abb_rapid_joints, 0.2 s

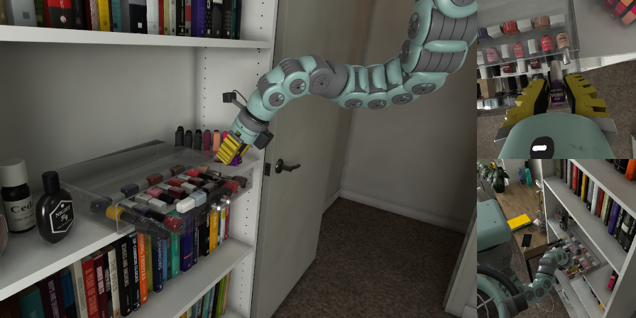R joints -28 -1 25 29 30 -28 46, 604 76 94, 50 3 -87, 4 -100 -1, 22. Torso joints 975. Camera 195 682 348, 51 -79 -34, -83 -55 6
MoveAbsJ [-28.4,-1.0,24.6,29.3,30.1,-27.8,46.0], vmax, fine, tool0;
g_MoveTo 22.0;
Set_torso [975.4];

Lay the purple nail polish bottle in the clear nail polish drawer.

MoveAbsJ [-29.2,-1.1,24.5,29.0,29.6,-27.4,46.0], vmax, fine, tool0;
g_MoveTo 14.8;
